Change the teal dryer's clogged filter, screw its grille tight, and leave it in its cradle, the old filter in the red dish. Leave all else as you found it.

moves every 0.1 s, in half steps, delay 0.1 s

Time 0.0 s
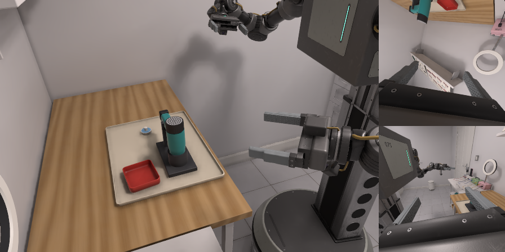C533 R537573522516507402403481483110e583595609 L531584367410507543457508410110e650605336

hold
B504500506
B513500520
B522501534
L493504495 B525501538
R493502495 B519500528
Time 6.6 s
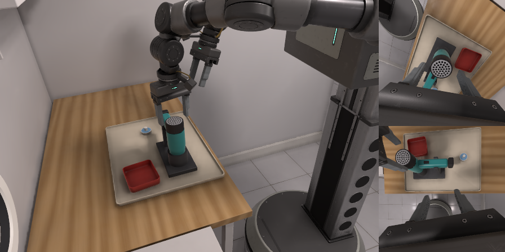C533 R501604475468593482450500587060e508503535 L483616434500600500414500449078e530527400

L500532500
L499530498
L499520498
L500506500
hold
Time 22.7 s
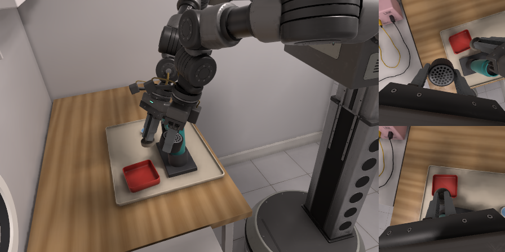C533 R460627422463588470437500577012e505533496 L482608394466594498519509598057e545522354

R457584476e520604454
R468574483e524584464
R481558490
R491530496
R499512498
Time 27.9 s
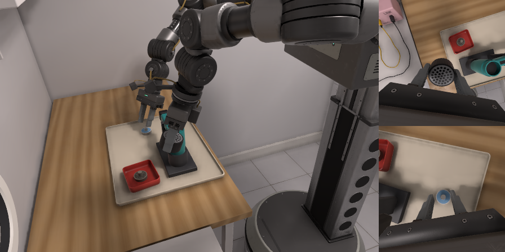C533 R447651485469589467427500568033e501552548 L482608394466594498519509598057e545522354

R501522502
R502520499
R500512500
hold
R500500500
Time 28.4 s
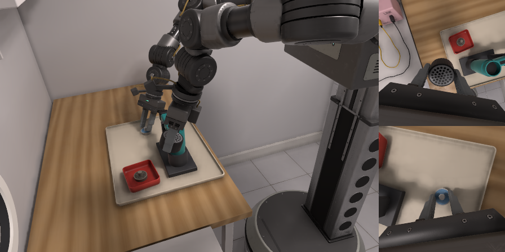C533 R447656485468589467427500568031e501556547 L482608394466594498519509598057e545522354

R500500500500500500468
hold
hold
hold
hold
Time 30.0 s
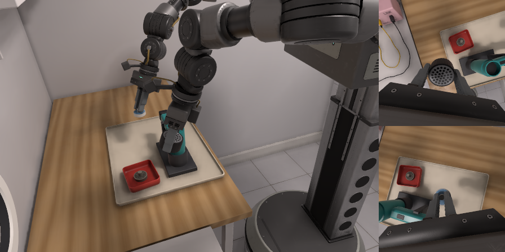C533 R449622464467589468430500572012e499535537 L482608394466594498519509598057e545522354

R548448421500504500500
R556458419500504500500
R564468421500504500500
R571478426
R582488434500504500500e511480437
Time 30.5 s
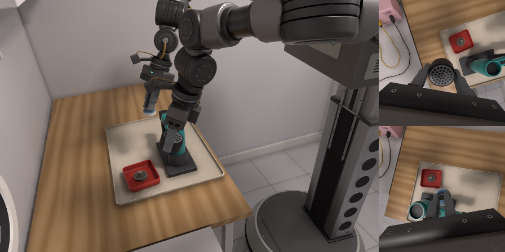C533 R463611444466589469433500574012e500527523 L482608394466594498519509598057e545522354

R585498446
R574506468502502499500
R557510487
R534508495499502498500
R513506499
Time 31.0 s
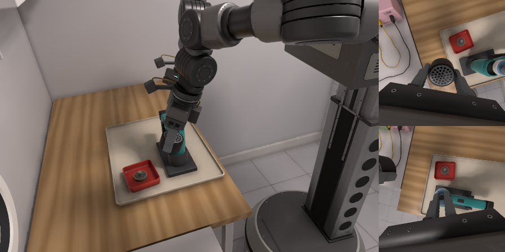C533 R481611434465589471435499576012e502525511 L483608394466594498519509598057e545522354

R503502501
hold
hold
R500512500
R499526498
R499530498
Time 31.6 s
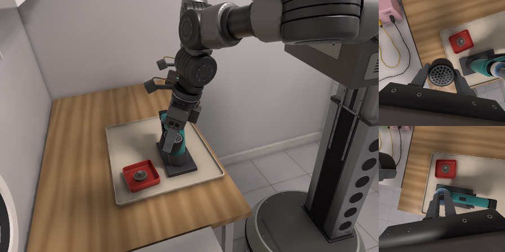C533 R482613434465589470435500576012e502526511 L483608394466594498519509598057e545522354

R500524500
R501522502
R501522502
hold
R500504500
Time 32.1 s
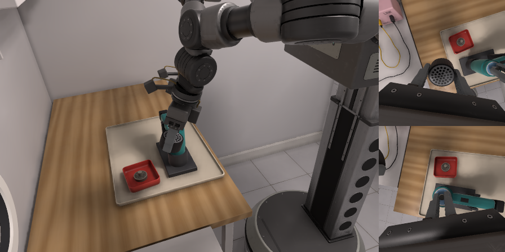C533 R482619434465589470435500576012e501531510 L482608394466594498519509598057e545522354

hold
hold
R500502500500500500516
hold
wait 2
R503488505500500500540
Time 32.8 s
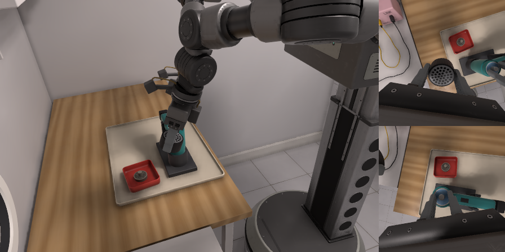C533 R482620434465589470435500576028e501531510 L482608394466594498519509598057e545522354

R507468512502502499540
R515452531502504499540 L502500515499498498500
R524450555503508496540 L502500540503492496500
R533456576503510496539 L501498568503488494500
R537462587503510496500e504452557 L501498589504486491500e466494571
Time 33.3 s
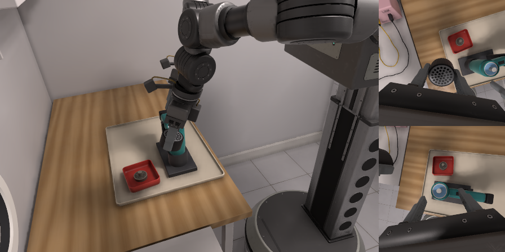C533 R485612440465590472437500578086e501525515 L483609397467594498517508598057e544522356

R538466589504510495500 L501498598505484488500
R538470589504512495500 L503498597505482488500
R540476588503512494500 L504502594505482488500
R540484588503510494500 L503508592506484490500
R536494581504510495500 L501512580504486491500
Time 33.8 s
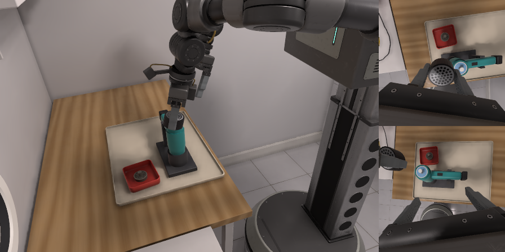C533 R495603462466591478446500584110e503515531 L483608421477597498503503600057e535523377

R528506562504508495500 L501518559503490494500
R517510539 L502516536503494496500e492512534
R508506514502502499500 L501510513e497502515
L500502500502498499500
R502500499 L501500497
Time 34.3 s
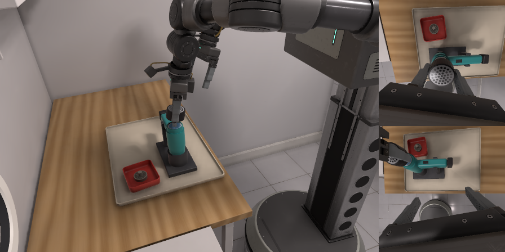C533 R501603476468593481450500587110e504513540 L483612435482598499495500600057e531526390

hold
hold
hold
L500516500
L499532498
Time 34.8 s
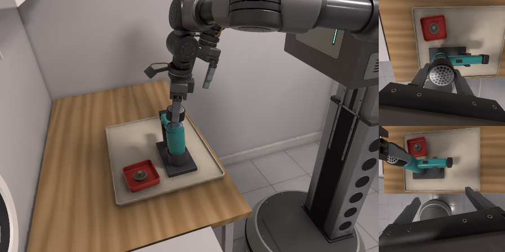C533 R501604476468593481450500587110e504513540 L484612435483598499494500600057e531526390

L497534499
L497524499
L496514500
L493506499
L493504499
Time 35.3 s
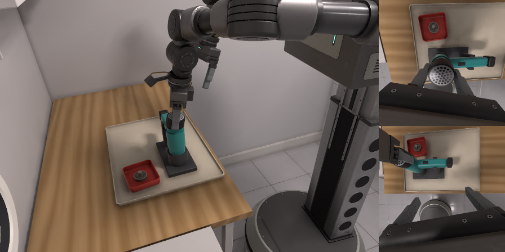C533 R501604476468593482450500587110e504513540 L483618435483598499494500600057e531531390

L494504501500500500500
L496508500500500496500
L496510500501500490500
L497510502501500486500
L498508501500500484500
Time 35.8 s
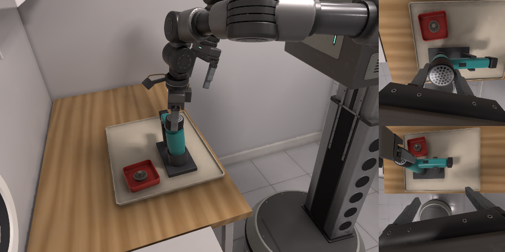C533 R501603476467593482450500587110e504513540 L482620434487599499494500600057e530532393

L501506502501500486500
L504506503502500487500
L503504501501500490500
hold
hold
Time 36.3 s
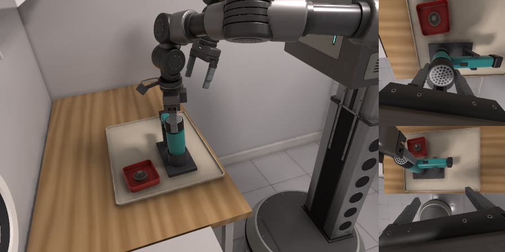C533 R501604476468593482450500587110e504513540 L482621434499600500494500600057e529534400

hold
L501502502500544500500
L501502502500586500500e502478508
L500504500500606500500
L500504500500608500500
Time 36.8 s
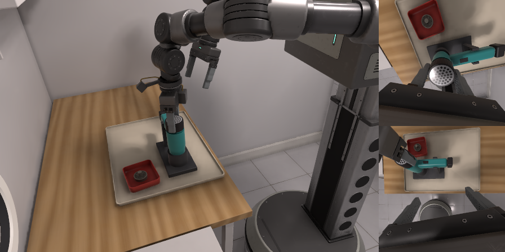C533 R501603476468593482450500587110e504513540 L482621435500600500524500597057e530532400

L500504500500610500500
L500502500499610498500
L500502500500610500500e500492509
L500502500500608500500
L499502498500608500500e500500500
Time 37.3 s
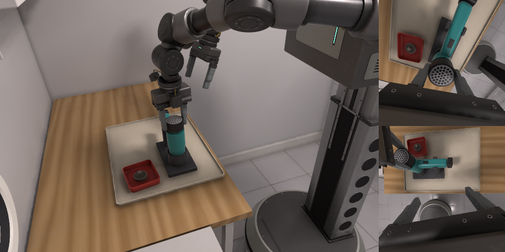C533 R501604476468593482450500587110e504513540 L482621435500600500594500535057e530527402

L499502498501610502500e499502498
L497502499501608502500e499504498
L497502499499608503500e500500500
L498502501499608503500e500500500
L497502502501608502500e499504498
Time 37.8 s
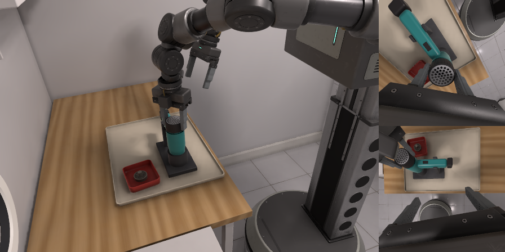C533 R501603476468593482450500587110e504513540 L483621435501600500581499441057e530527402

L497502502501608502500e499504498
L496504500501608502500e500504496
L497504502503608501500e500502496
L497504502503608501500e501500493
L497504502503608501500e500504491
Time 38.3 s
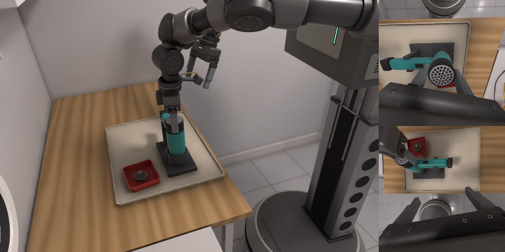C533 R501603476467593482450500587110e504513540 L483622434501600499497499400057e530527403

L497504502503610501500e500504491
L497504504503610501500e500500496
L497504504503610501500e500498496
L497504504503608501500e500500496
L497504504503608498500e500504496
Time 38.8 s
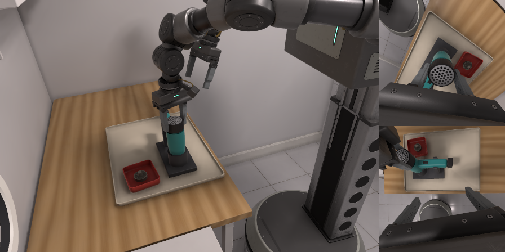C533 R501603476467593482450500587110e504513540 L483622434500600498415499447057e530527403

L497504504503610498500e499508494
L497504504502610499500
L499504503502608499500e502490503
L499504503502600499514
L499504503502564499500
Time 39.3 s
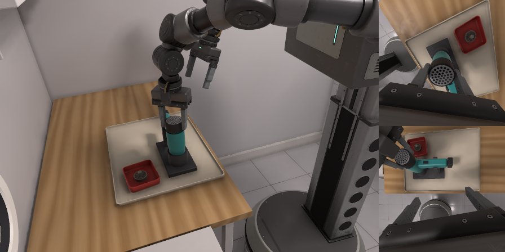C533 R501603476467593482450500587110e504513540 L482622434500600499409500541057e531525403

L499504503502526499500
L500500500
L500498500500492500500
L502498499500454500500
L500498500500416500500
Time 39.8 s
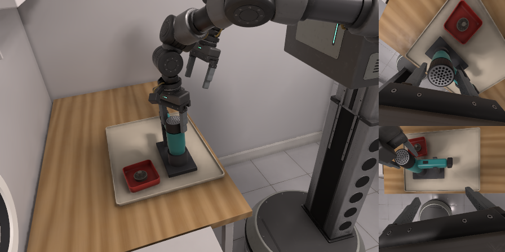C533 R501604476468593482450500587110e504513540 L482622435500600500423500564071e531524404

L500500500500394500500
L500500500500392500500
L500500500500392500500
L500500500498390501500
L502500499498392501500
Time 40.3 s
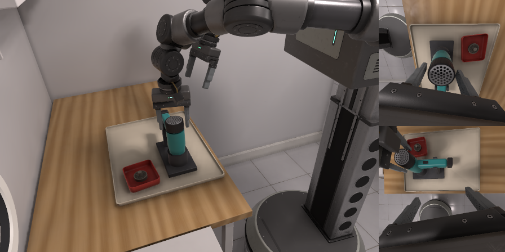C533 R501604476468593482450500587110e504513540 L482622435500600500402500482071e530530401

L500500500500392500500
L500500500500390500500e499508498
L500500500500392500500e500500500
L502498499500392500500e500500500
L502500499500392500500e500502500
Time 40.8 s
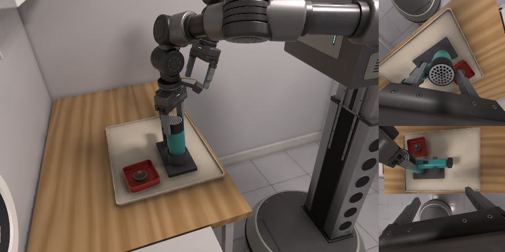C533 R501604476468593482450500587110e504513540 L482622435500600500461500408071e529534400

L500500500498392501500e500500500
L500500500500390500500e500496504
L500500500500392500500
L500500500500390500500e500502500
L500500500500392500500e501494502
